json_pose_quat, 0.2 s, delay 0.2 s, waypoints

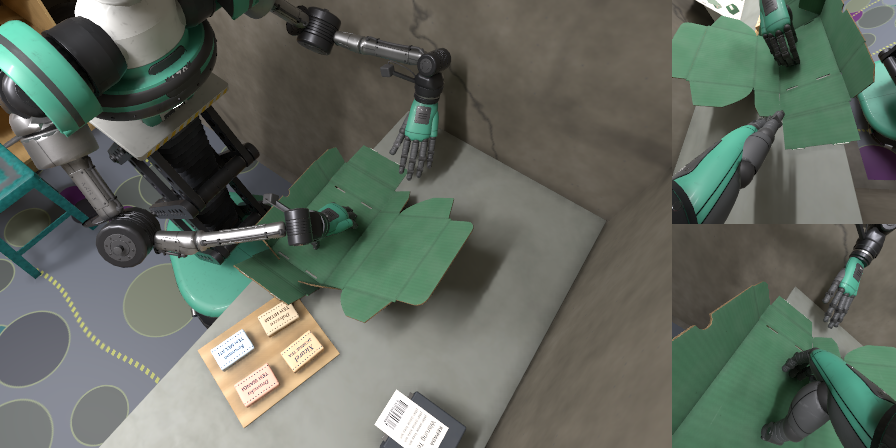R 454 37 817, 1 1 -100, 5 100 1, 78, tips 16 -1 124, 21 93 126, 4 92 125, -12 94 122, -28 95 107. L 474 356 867, -12 24 -96, -44 86 27, 28, tips 56 -104 74, 26 -141 100, 5 -154 102, -18 -145 97, -39 -120 88. Base. Camera 754 -345 1755, -28 38 -88, 80 61 1
{"right": {"position": [0.454, 0.037, 0.817], "rotation": [0.003, 0.026, 1.000, 0.005], "gripper": 0.078, "thumb": [0.016, -0.001, 0.124], "index": [0.021, 0.093, 0.126], "middle": [0.004, 0.092, 0.125], "ring": [-0.012, 0.094, 0.122], "little": [-0.028, 0.095, 0.107]}, "left": {"position": [0.474, 0.356, 0.867], "rotation": [0.031, 0.232, -0.964, -0.130], "gripper": 0.028, "thumb": [0.056, -0.104, 0.074], "index": [0.026, -0.141, 0.100], "middle": [0.005, -0.154, 0.102], "ring": [-0.018, -0.145, 0.097], "little": [-0.039, -0.120, 0.088]}, "base": [0.000, 0.000, 0.000]}

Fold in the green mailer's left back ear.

{"right": {"position": [0.453, 0.034, 0.802], "rotation": [-0.003, 0.026, 1.000, 0.006], "thumb": [0.014, 0.001, 0.124], "index": [0.021, 0.094, 0.126], "middle": [0.003, 0.096, 0.126]}, "left": {"position": [0.484, 0.364, 0.873], "rotation": [0.024, 0.194, -0.973, -0.122], "gripper": 0.029, "thumb": [0.055, -0.104, 0.074], "index": [0.027, -0.144, 0.096], "middle": [0.004, -0.153, 0.102], "little": [-0.040, -0.122, 0.086]}}
